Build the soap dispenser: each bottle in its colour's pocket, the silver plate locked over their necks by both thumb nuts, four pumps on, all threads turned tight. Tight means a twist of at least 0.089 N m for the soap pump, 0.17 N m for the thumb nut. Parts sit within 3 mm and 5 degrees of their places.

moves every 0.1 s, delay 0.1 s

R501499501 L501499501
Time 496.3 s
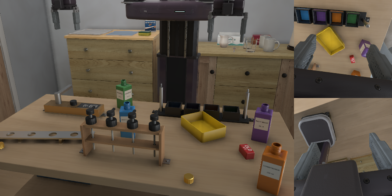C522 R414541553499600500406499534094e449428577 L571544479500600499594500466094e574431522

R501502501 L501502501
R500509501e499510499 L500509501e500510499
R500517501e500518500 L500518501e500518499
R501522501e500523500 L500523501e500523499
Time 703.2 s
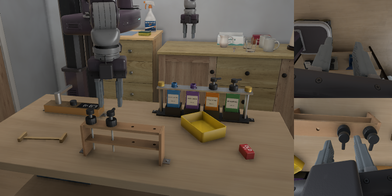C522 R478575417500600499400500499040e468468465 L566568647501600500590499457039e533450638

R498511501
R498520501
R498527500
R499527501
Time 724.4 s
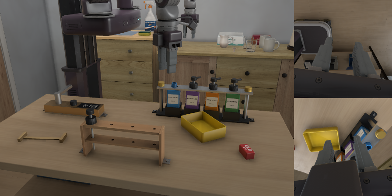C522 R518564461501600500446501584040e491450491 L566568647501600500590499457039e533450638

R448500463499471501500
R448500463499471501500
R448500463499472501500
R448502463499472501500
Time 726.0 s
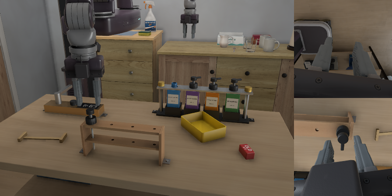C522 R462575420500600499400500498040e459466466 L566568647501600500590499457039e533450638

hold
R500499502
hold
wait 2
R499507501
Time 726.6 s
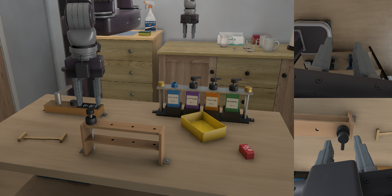C522 R463575420500600499400500498040e459466466 L566568647501600500590499457039e533450638

R499516500499501500500
R499525500
R499528500
R499523501500500500500
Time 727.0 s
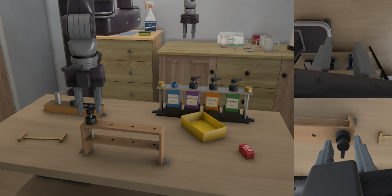C522 R463583420500600499400500499040e460470464 L566568647501600500590499457039e533450638

R500514501
hold
R499500501
hold
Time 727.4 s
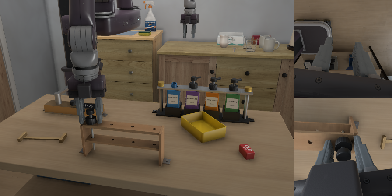C522 R463589420500600499400500499040e460476462 L566568647501600501590499457039e533450638

hold
R500499501500500500484
hold
hold
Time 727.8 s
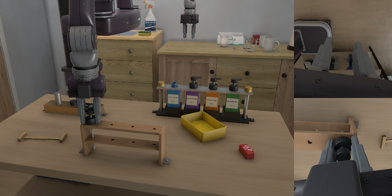C522 R463589420500600499400500499029e460476462 L566568647501600501590499457039e533450638

hold
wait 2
R499492501
R499483501
R499469500500497500500
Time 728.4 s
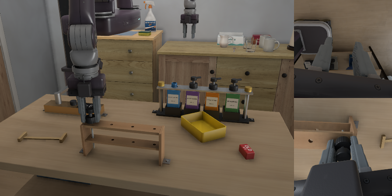C522 R463587420500600499400500499029e460475462 L566568646501600501590499457039e533450638

R500458501500491500500
R500449501500475499500
R502447503501458499500
R510454512501449500500
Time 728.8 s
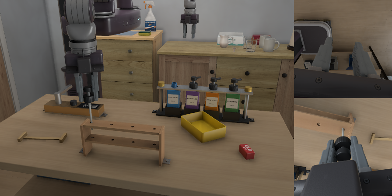C522 R463569420500600498403500474029e459463467 L566568647501600501590499457039e533450638

R520464522501446500500
R528476530501445500500
R533485533501445500500
R534491535501445500500
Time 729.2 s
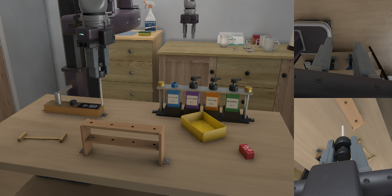C522 R472556429500600499450499413029e463450477 L566568647501600501590499457039e533450638

R534494536501444499500
R534496537501444499500
R534498536501445499500
R534499536501445499500
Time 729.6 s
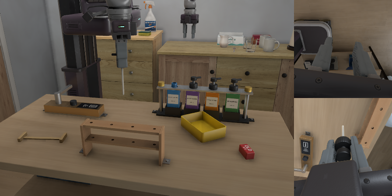C522 R487554444500600499528500404029e471444486 L566568647501600501590499457039e533450638

R534499536500445499500
R534499536500444499500
R534499536501445500500
R534500536501444500500
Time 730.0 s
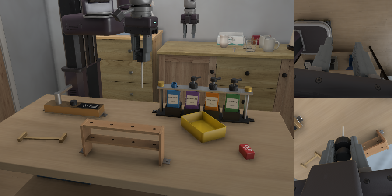C522 R501554459499600499588500453029e478441494 L566568647501600501590499457039e533450638

R534500535501444499500
R534500535501445498500
R534500536501446499500
R535502536501453499500
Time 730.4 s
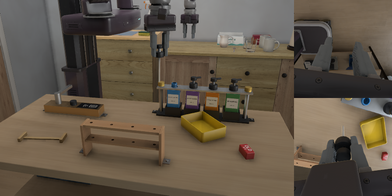C522 R516554473500600499595501531029e486440502 L566568647501600501590499457039e533450638

R534503535501462499500
R525506526501477499500
R514507516
R506505507500498499500
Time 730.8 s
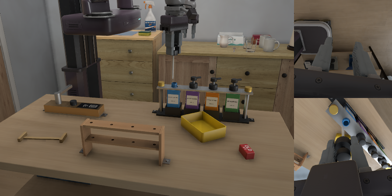C522 R528556486500600499572501570029e493442508 L567568647501600500590499457039e533450638

hold
hold
hold
hold
hold
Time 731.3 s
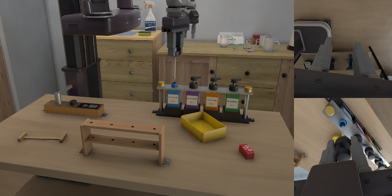C522 R530557487500600499571500570029e495443509 L566568647501600500590499457039e533450638

R499499499
hold
R498500499
hold
hold
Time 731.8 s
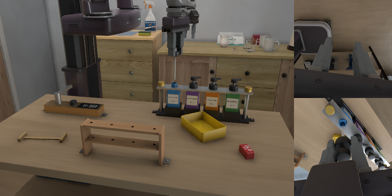C522 R530557487500600499571500570029e495443508 L566568647501600500590499457039e533450638

hold
R499505500
R500513500
R500524500500501499500
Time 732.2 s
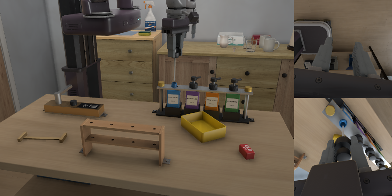C522 R529558487500600499571500570029e495443508 L566568647501600500590499457039e533450638

R499532500
R499536500
R498536500
R499529500
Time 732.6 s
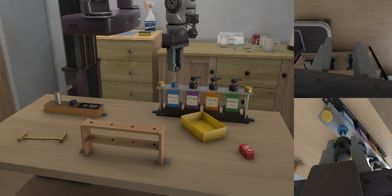C522 R530572487501600500572500570029e501452504 L566568647501600500590499457039e533450638

R499520500
R499512500
R498507500
hold
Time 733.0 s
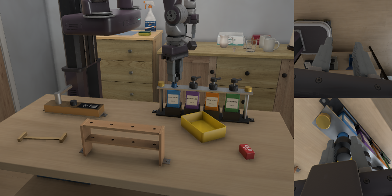C522 R530581487501600499572500570029e505459502 L566568647501600500590499457039e533450638

hold
hold
R499500500
R499502500
R499504500
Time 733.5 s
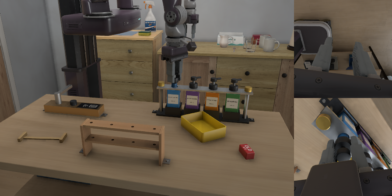C522 R530581487501600499572500570029e505460501 L566568647501600500590499457039e533450638

R499504500
R499503500
R499503500
R499504500
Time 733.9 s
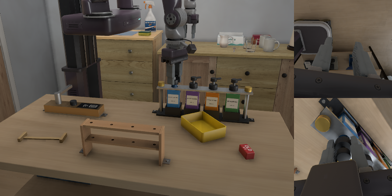C522 R529583487501600499572500570029e506462501 L566568647501600500590499457039e533450638

R499504500
R499502500
R499501500
R499501500500500500500
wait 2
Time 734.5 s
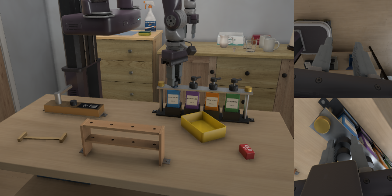C522 R530585487501600500572500570029e507463501 L566568647501600500590499457039e533450638

R499501500500523500500
R499501500500546500500
R499502501500556500500
R499502501500556500500
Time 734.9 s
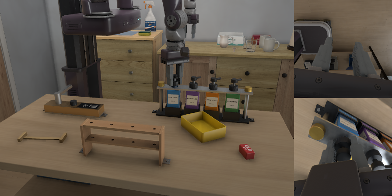C522 R530585487501600500594500534029e507463500 L566568647501600500590499457039e533450638

R499502500500557500500
R499502500500558500500
R499502500500557500500
R499502501500557500500
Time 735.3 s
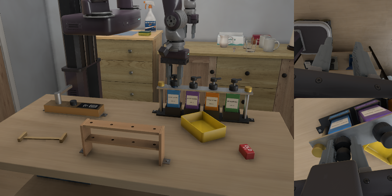C522 R530585487501600500589499454029e507463500 L566568647501600500590499457039e533450638

R499502501500557500500
R499502501500558500500
R499502500500558500500
R499502500500558500500
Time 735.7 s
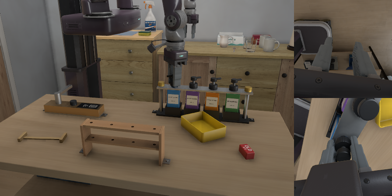C522 R530585487501600499526499403029e507463501 L566568647501600500590499457039e533450638

R499502500500557500500
R499502501500557500500
R499502501500557500500
R499502501500558500500
